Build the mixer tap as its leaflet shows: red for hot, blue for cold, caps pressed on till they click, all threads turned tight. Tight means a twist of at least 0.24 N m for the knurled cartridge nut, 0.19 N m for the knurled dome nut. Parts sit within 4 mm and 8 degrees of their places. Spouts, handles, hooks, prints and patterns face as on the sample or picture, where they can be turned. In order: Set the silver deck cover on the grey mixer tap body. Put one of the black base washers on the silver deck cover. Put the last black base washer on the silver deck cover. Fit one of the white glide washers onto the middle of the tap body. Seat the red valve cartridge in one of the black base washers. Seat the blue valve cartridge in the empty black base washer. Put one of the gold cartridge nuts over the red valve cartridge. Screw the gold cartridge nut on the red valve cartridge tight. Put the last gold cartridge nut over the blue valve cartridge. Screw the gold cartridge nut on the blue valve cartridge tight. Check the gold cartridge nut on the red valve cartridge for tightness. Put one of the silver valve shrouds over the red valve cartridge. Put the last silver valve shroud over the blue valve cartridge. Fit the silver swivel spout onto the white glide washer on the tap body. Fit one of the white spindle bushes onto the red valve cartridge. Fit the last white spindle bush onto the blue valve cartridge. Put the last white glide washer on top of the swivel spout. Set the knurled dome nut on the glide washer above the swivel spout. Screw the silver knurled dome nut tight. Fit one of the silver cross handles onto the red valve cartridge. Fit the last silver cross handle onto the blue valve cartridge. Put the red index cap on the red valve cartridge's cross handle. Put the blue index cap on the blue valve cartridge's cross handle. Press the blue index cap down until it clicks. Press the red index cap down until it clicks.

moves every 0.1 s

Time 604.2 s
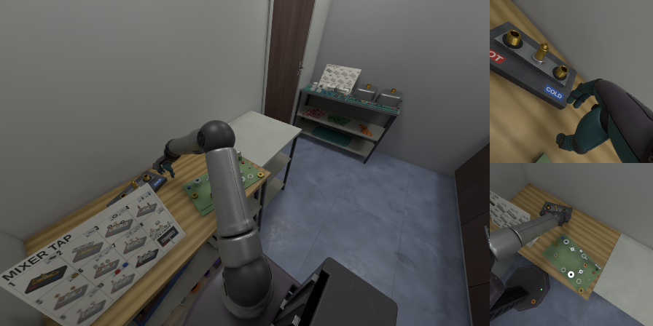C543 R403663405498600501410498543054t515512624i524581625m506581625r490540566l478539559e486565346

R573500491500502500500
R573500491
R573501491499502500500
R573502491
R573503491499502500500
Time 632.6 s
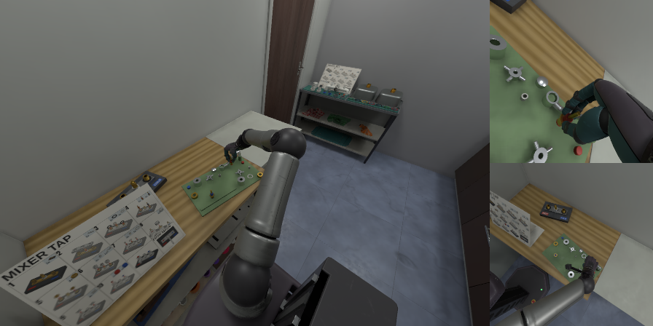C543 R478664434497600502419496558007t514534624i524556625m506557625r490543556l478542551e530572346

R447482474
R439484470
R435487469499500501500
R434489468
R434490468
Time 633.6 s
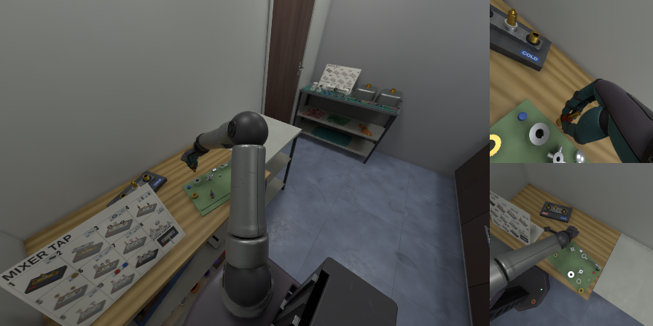C543 R428656411497600501419497558007t514534624i524556625m506557625r490543556l478542551e502556340

R434496467
R434496467
R434497468
R433496468500500501500
R433497468
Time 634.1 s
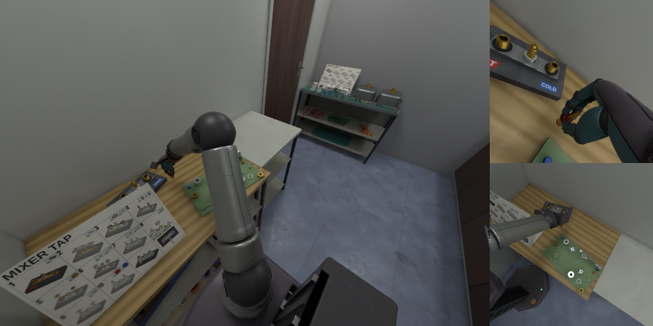C543 R404656400496600501419496559007t514534624i524556625m506557625r490543556l478542551e485555336

R433497468
R434499468
R433499468
R434500468
R434501468
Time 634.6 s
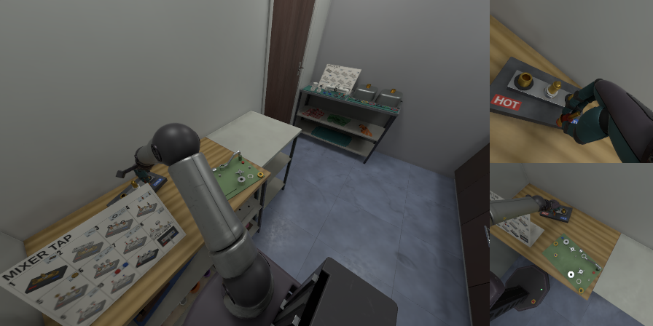C543 R378656388496600501419496559007t514534624i524556625m506557625r490543556l478542551e465558328

R434502468
R434504469500500501500
R441506472
R454508478
R471508485t503512496m500494497
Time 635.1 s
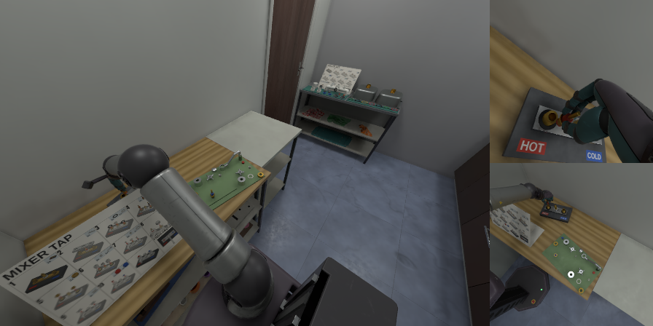C543 R355659377496600500419496559007t514534624i524556625m506557625r490543556l478542551e447566319

hold
R495502497
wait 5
R502499500
R503499501
hold
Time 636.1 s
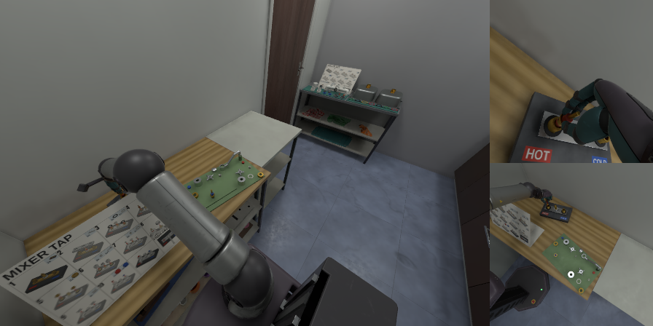C543 R353660376495600501419496559007t515534624i524556625m506556624r490543556l478542551e444568318

hold
hold
hold
R501502500
R501505501500500501500
R502508501
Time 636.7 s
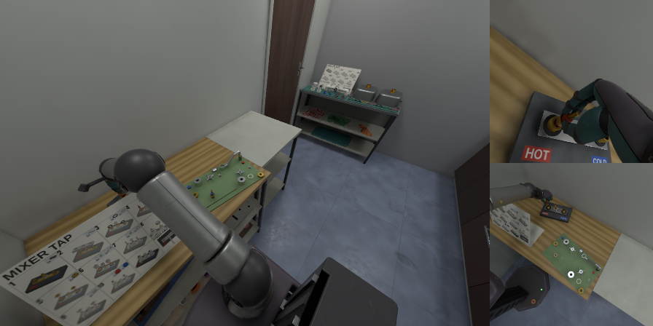C543 R353661376495600501419496559007t515534624i524556625m506556624r490543556l478542551e444568318

R502508501
R502506500
hold
hold
hold
R501506500t503519494i498489496m499492496l500499500
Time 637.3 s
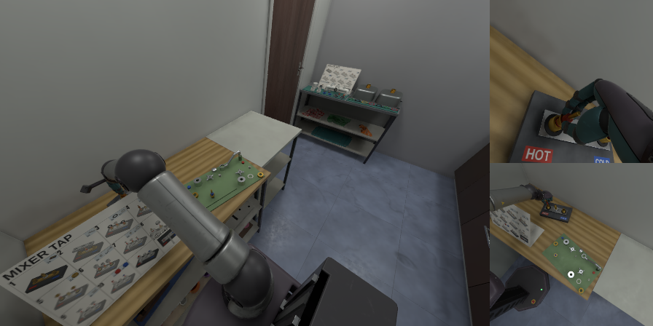C543 R353662376494600501419495559007t515534624i524556625m506556624r490543556l478542551e444569319

R501509499t504526489i497486494m499488494
R502513499t504527489
R502517499500500500500i496485494
R502520499
R503523499
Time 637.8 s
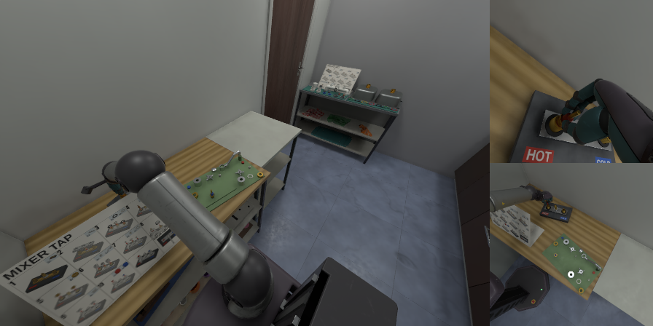C543 R352663377493600501419494559006t515535624i524556626m505555624r490543556l478541551e443570320

R503524499
R504525499
R504525498
R505525498
R505525498
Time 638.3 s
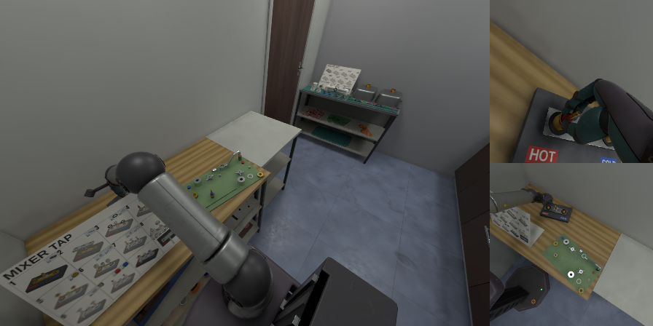C543 R352667377492600502419493559006t515535624i524556626m505555623r490543556l478541551e442572320

R505528498
R505529498
R505527498
R503515499
R501504500
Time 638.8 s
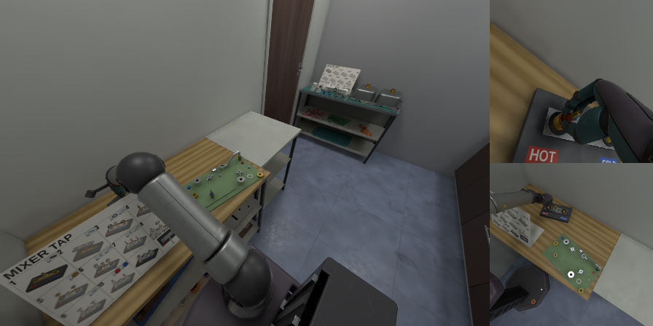C544 R352669376492600502419492558006t515535624i524556626m505555623r490543556l478541551e442573320

R501501500
hold
hold
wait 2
R501499500
R501499500500500500500
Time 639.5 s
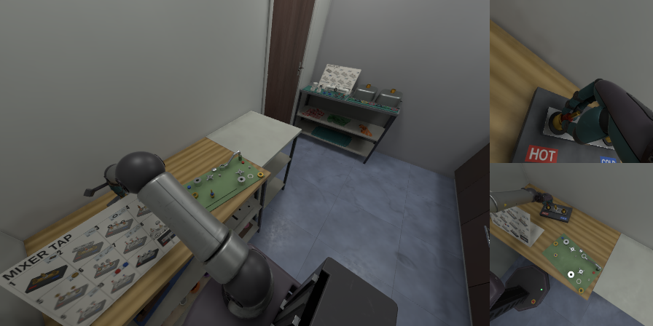C543 R352667376494600501419495559006t515535624i524556626m505555624r490543556l478541551e443571320

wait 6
Rt502519493i497490496m500493497
R502501500t500506498i499497499m500498499
R502502500t500499500i500501500m500501500
Rt500497500i500504500m500503500
Rt500495500i500507500m500506500
Rt500491500i501512499m500511501r500497503l501498503
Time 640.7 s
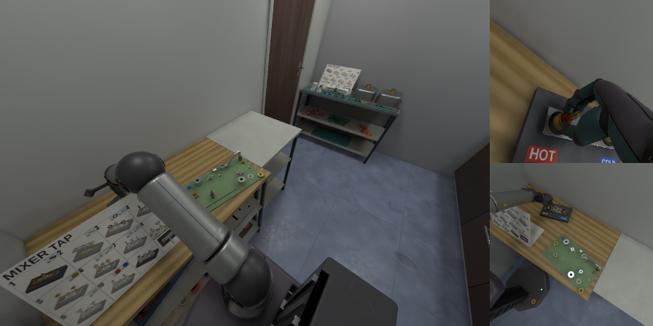C543 R353667376494600501419494559012t515531624i524560626m505558623r490543556l478541551e443571320

Rt500491501i500509500m501513502r500498506l501498506
Rt500497500i499504500m502513502r500499505
R501495500t500501500m501502501r500500503l500500502
R501480500i500499500m500497500r500500502l500500502
R505465500i500499500r500500502
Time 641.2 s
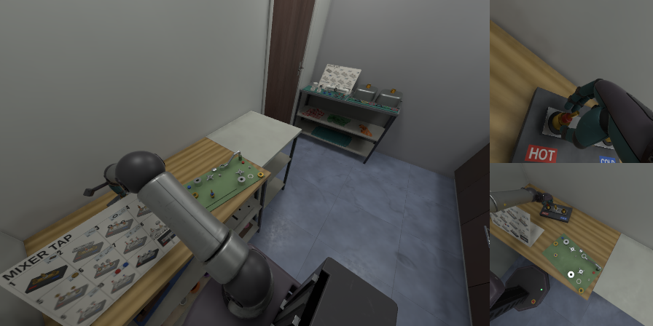C543 R353665376494600501419495559027t515526624i524568626m506568625r490541563l478539557e443571319

R520460501500498500500r500500502
R539464502500497500500r500500502l501500502
R556475504500495499500r500500502
R566485505500495499500r500500502
R572492505500494499500
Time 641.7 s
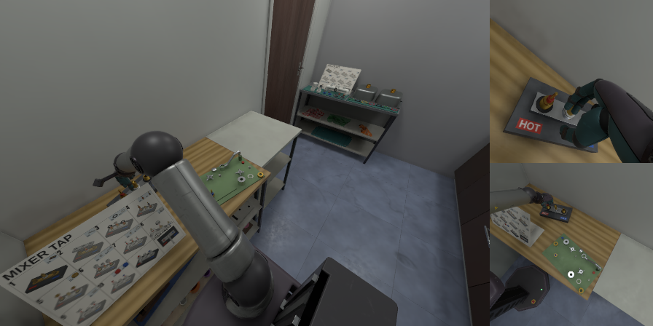C543 R367655377494600501417495556026t515526624i524567626m506567625r490541565l479539559e457558321

R573496505500494500500
R574498505500493500500
R574500505500493499500
R574501505500494499500
R574502504500494499500
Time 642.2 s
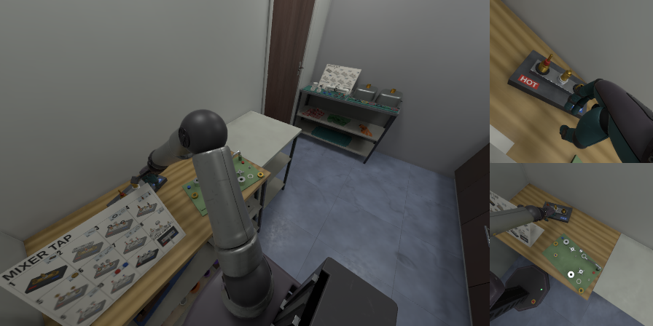C543 R398654380495600501412495548026t515526624i524567626m506567625r490540566l479539560e481550328

R574503504500494499500
R574504505500494499500
R574506505500494499500
R574507505500494500500
R574508505500494500500
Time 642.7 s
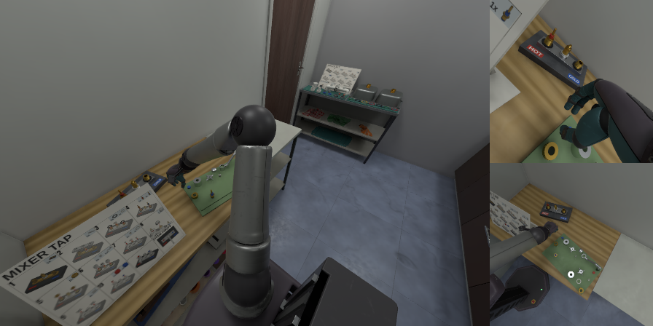C543 R426657382496600501409496540026t515526624i524567626m506567625r490540566l479539560e507549332

R573509505500494500500
R573511505500494499500
R570515504500494499500
R563520504500494499500
R552523503
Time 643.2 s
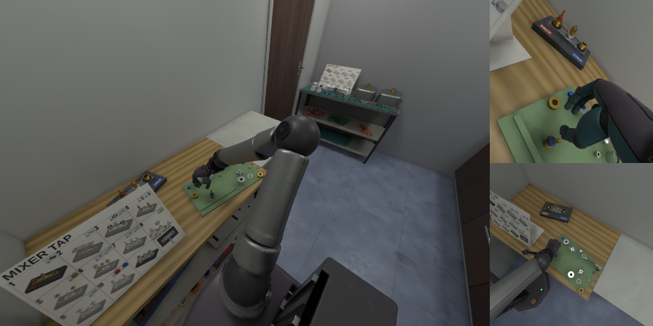C543 R451661382497600501405497532026t515526624i524567626m506567625r490540566l479539560e529554331

R533518501500497500500
R518511500
R506504499
hold
hold
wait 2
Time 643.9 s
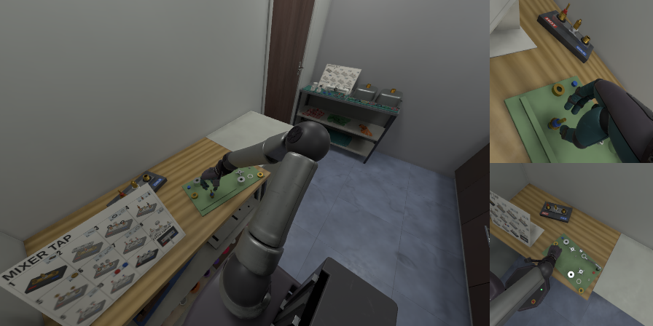C543 R457665383497600501405497530026t515526624i524567626m506567625r490540566l479539560e537558332

R499499499
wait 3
R500507499
R500514500
R501521500
R501525500
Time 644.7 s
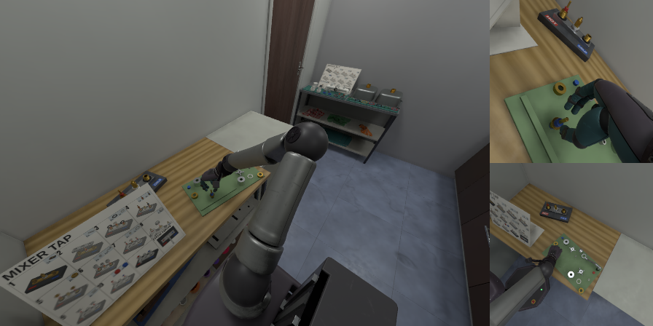C543 R457668383497600501405497531026t515526624i524567626m506567625r490540566l479539560e537560334

R501525499
R500523499
R500516499
hold
hold
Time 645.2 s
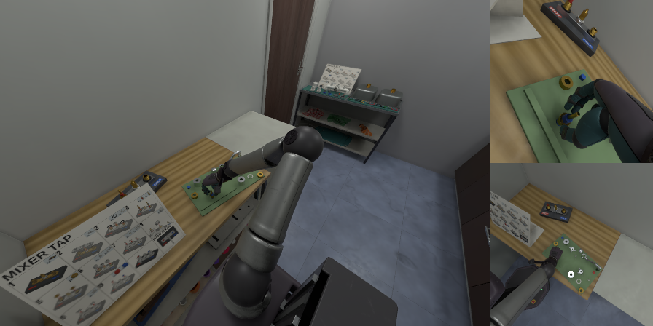C543 R457676383497600501405497531026t515526624i524567626m506567625r490540566l479539560e537565338

hold
hold
Rt500504500i500494500m500495500
hold
Rt500504500i500494500m500495500
Rt500504500i500494500m500495500
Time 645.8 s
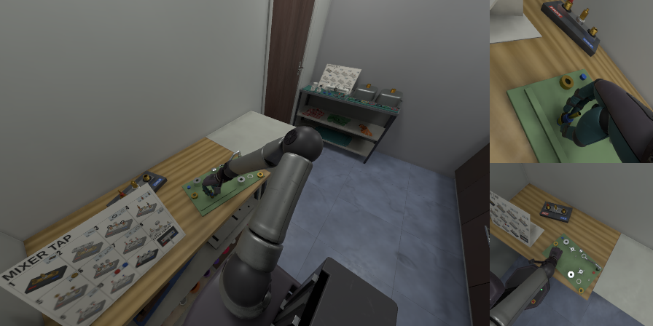C543 R457676383497600501405497531017t515530624i524561626m506562625r490540566l479539560e537566338

Ri500494500m500495500
Rt500504500i500494500m500495500
Rt500499500i500493500m500500499
Rt500503499i500498499m500498499
Rt501508498i499497498m500496498r500500499l500500499
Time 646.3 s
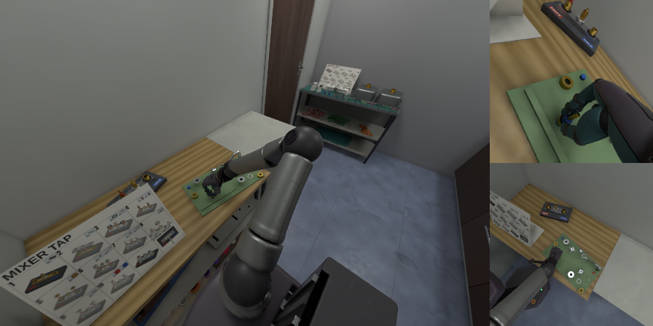C543 R457676383497600501405497531011t515530625i524555627m506559625r490540566l479539560e537565338

Rt501513496i498496497m500494498r500500497l501500497
R501499499t501510497i499496498m500495498
R501494499r500500497l501500497
R500488499t501510497i499495498m500493497r500500497
R500481499t501508498m500496499l500500498
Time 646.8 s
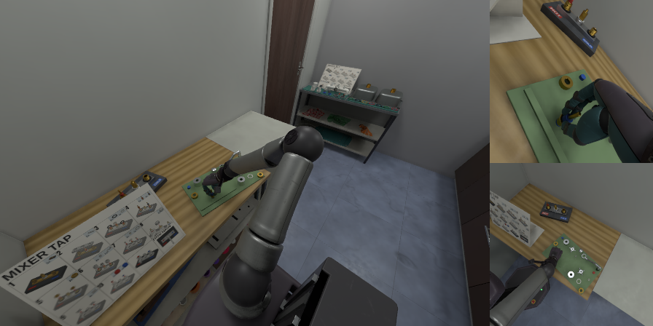C543 R457675383497600501405497531008t515533624i524555625m506557625r490540562l479539556e537565338

R500477499m500497499r500500497l500500498
R500476499t502508498l500501498
R500478499t502510497i498494498r500501497l500501498
R500484499t502511497m499496498l500501498
Rt502512497i498493498r500501498l500501498
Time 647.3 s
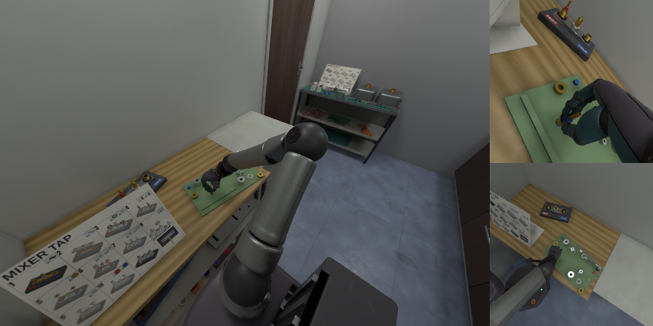C543 R457667383497600501405497531008t515533624i524556626m506557625r490541558l479540553e537560333

hold
Rr499501499l500501499
hold
hold
R495493500i499492497r500501499
R487487502500501500500
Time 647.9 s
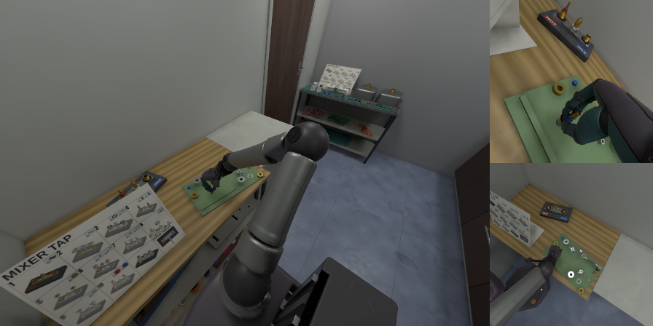C543 R457666383497600501405497531008t515534624i524556626m506557625r490542556l478542551e537559333

R470481507500502500500
R453480511500503500500
R440481515500504500500
R433484516500504500500
R431486517500504500500
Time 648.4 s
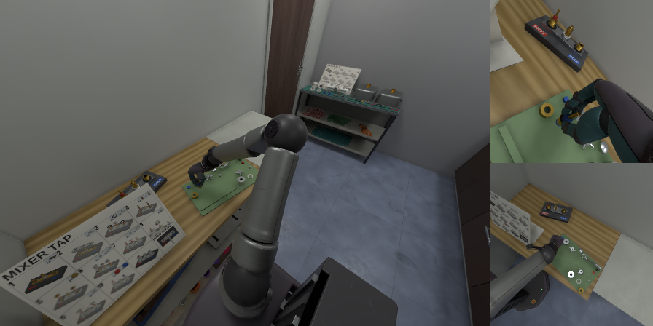C543 R440659388497600501406497534007t515534624i525555626m506557625r490543556l478542551e522555336

R430488517500504501500
R430490517500505501500
R429492517500505501500
R430494517501505501500
R429495517501504501500
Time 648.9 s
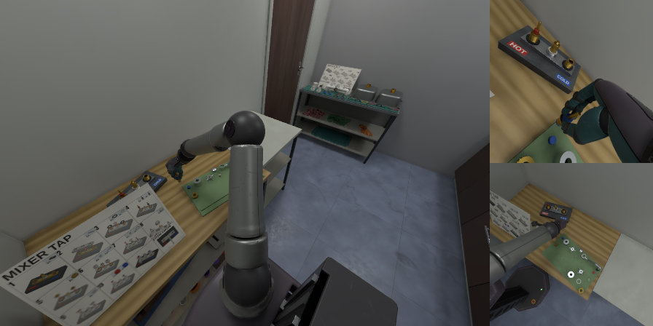C543 R418657395496600500408497540007t515534624i525555626m506557625r490543556l478542551e500558341

R430496516501504501500
R430497516500504501500
R430498517501505501500
R430500517501505501500
R430503517501505500500
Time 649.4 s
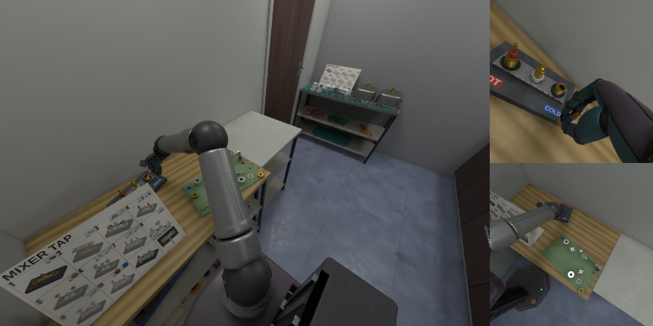C543 R390657403496600500411496545007t515534624i525555626m506557625r490543556l478542551e477566343

R433505516501504500500
R445508513500503500500
R461510509501502501500
R478508505
R491504502501501501500
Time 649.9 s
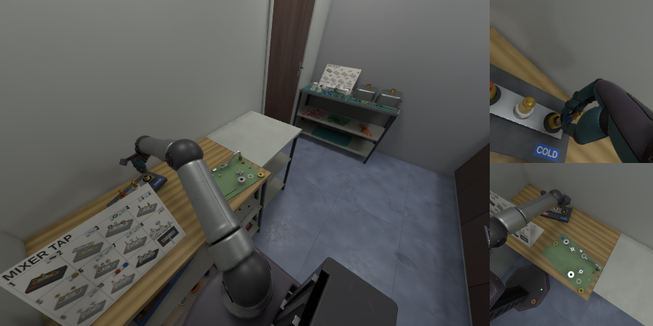C543 R367660408496600501413496549007t515534624i525555626m506557625r490543556l478542551e460580343

hold
hold
hold
hold
Ri497492496
hold
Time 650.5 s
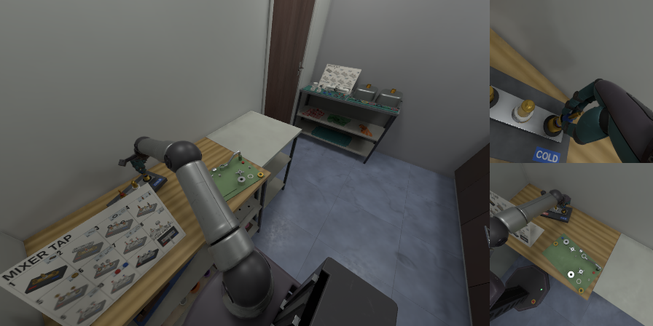C543 R366660409495600501413495550007t515534624i524556625m506557624r490543556l478542551e459581343

R502499500
hold
hold
R501501499500500499500
R501503499
R501506499
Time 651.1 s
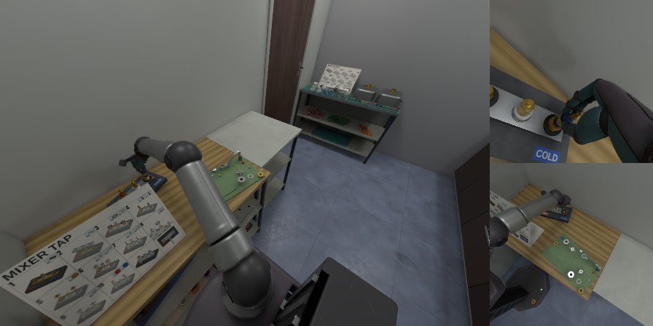C543 R366661409495600501413495550008t515534624i524556625m506556624r490543556l478542551e458581343

R501507500
R501505500
hold
hold
R501502499499500499500
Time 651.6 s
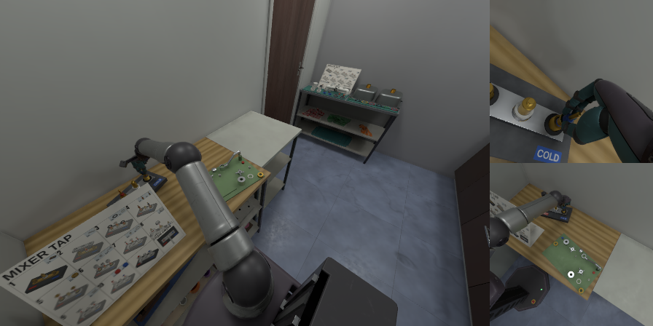C543 R366662409496600501413496550008t515534624i524556625m506556624r490543556l478542551e458582344

R500503499
hold
hold
R502502498
hold
R503502498
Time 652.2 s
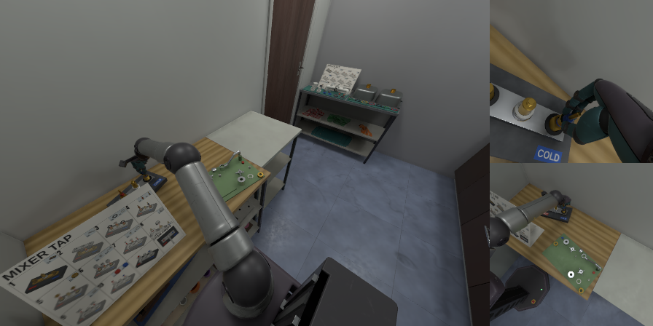C543 R366662409497600501413497550008t515534624i524556625m506556624r490543556l478542551e457582344

R503502499
R503503500
hold
R502503501
R501502501
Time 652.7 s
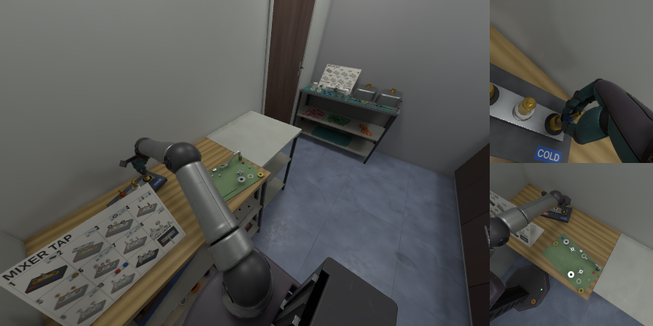C543 R366663409496600501413497550008t515534624i524557625m506557624r490543556l478542551e458582344

R500502500
R500502499
R500502498
hold
R501503498
R502504499
hold
R502505499t500511496m501497499
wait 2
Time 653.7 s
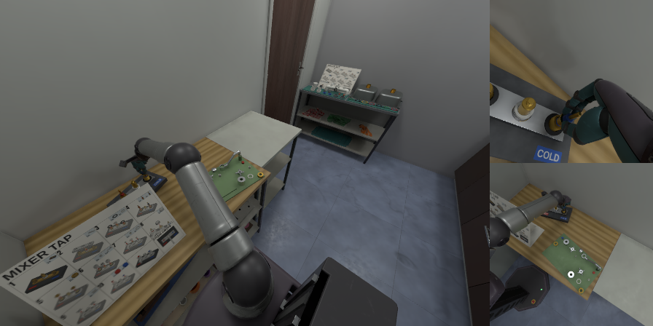C543 R366663409496600501413496550008t515534624i524556625m506556624r490543556l478542551e457583344

R502499499
R502494498
R502493498
hold
R501494499501500500500
hold
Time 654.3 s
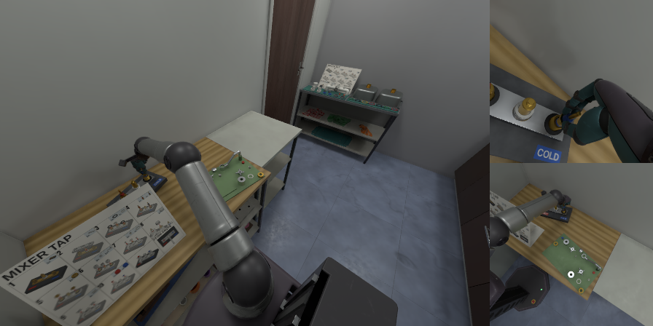C543 R367661408497600500413497550008t515534624i524556625m507557624r490543556l478542551e458581343

hold
hold
R501500500
R500501500501500500500
R500504500
